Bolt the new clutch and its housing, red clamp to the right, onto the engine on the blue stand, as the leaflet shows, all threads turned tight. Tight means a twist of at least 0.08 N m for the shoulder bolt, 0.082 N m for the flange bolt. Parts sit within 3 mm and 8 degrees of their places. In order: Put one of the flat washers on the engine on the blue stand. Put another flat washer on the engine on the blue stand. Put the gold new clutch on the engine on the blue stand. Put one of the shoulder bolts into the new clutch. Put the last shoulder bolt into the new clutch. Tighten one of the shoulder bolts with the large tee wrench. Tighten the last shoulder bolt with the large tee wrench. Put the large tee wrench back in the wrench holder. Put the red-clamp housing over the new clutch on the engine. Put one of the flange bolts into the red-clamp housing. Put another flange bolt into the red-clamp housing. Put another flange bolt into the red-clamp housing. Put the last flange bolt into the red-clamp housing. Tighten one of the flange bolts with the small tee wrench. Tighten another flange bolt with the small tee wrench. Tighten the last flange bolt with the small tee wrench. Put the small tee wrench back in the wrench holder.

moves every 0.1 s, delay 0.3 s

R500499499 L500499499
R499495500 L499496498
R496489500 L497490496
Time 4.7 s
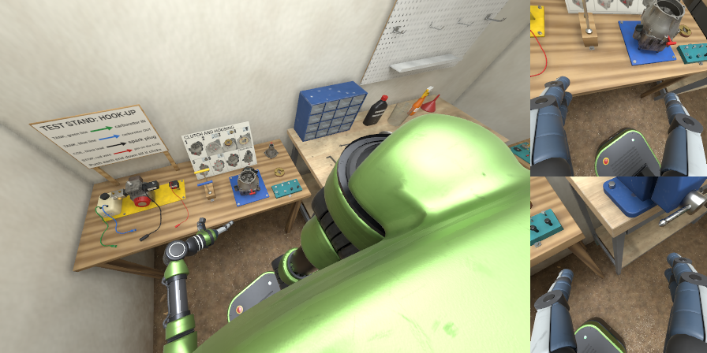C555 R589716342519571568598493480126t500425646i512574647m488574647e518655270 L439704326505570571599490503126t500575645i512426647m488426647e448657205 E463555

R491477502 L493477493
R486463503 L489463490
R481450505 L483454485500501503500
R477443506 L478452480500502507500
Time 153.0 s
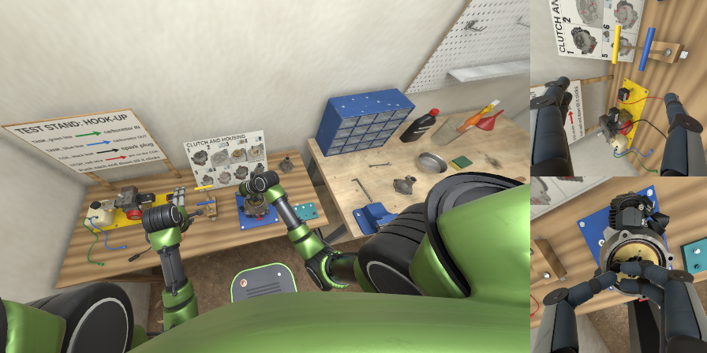C558 R480697345499599515600502494003t500490630i512511632m488507630e545656264 L416671323479564573518576438126t500575645i512426647m488426647e447654216 E488558

R501502499
hold
hold
hold
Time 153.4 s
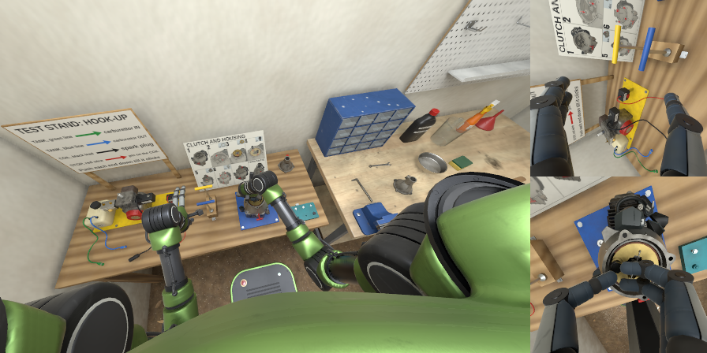C558 R480698345500599516600501494003t500490630i512511632m488507630e545656264 L416671323479564573518576438126t500575645i512426647m488426647e447654216 E488558

R500500499
R500501499
hold
hold
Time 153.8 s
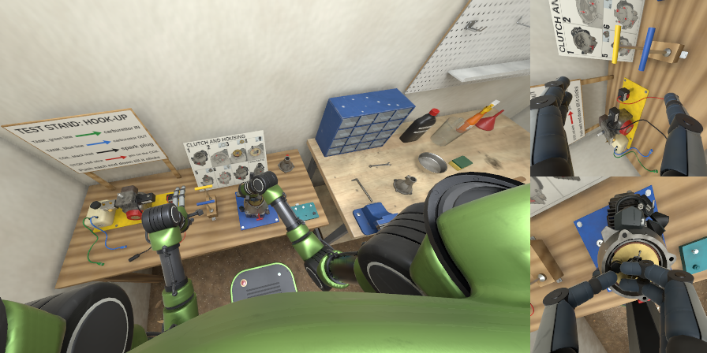C558 R480698345500599516600501494003t500490630i512511632m488507630e545656264 L416671323479564573518576438126t500575645i512426647m488426647e447654216 E488558

R501500499
hold
hold
R500499500498500499500
R500499500496500497500
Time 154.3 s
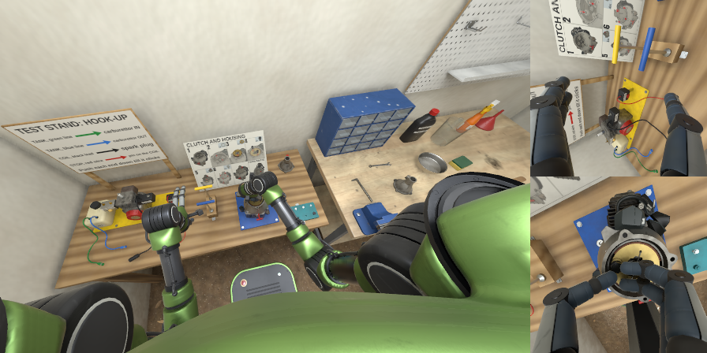C558 R480698344500599516600501494003t500490630i512511632m488507630e545656264 L416671323479564573518576438126t500575645i512426647m488426647e447654216 E488558

R500499501494500496500
R500499501494500496500
R500499500496500497500
hold
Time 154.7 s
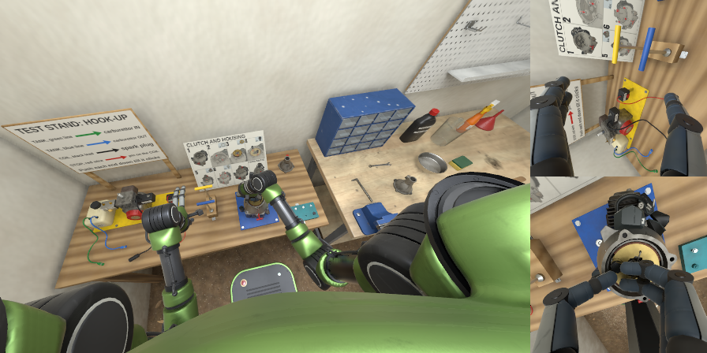C558 R480698345502599513600499494003t500490630i512511632m488507630e545656265 L416671323479564574518576438126t500575645i512426647m488426647e447654216 E488558

R500499498499500499500
hold
R501499499
hold
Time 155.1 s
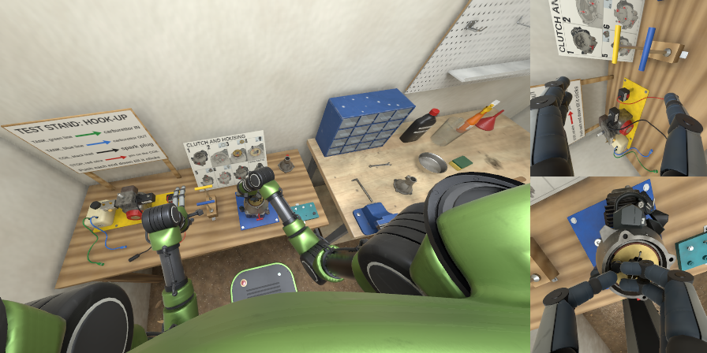C558 R480698345505600508600495494003t500490630i512511632m488507630e543655268 L416671323479564573518576438126t500575645i512426647m488426647e447654216 E488558

hold
hold
hold
hold
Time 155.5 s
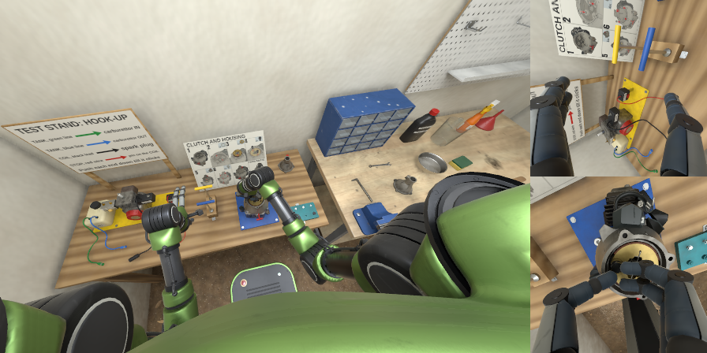C558 R480698345506600508600495494003t500490630i512511632m488507630e542655269 L416671323479564573518576438126t500575645i512426647m488426647e447654216 E488558

R500500499
hold
R500501499
hold
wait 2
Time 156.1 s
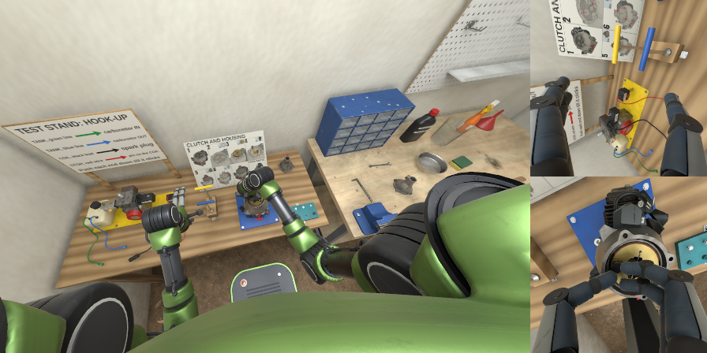C558 R480699345506600508600495494003t500490630i512511632m488507630e542655269 L416671323479564573518576438126t500575645i512426647m488426647e447654216 E488558

R501501499
hold
R501502499
hold
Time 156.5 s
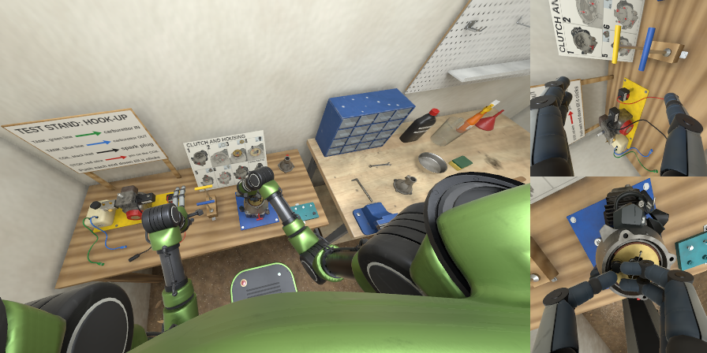C558 R480699345506600508600495494003t500490630i512511632m488507630e542655269 L416671323479564574518576438126t500575645i512426647m488426647e447654216 E488558

R501502499
hold
hold
R501499499
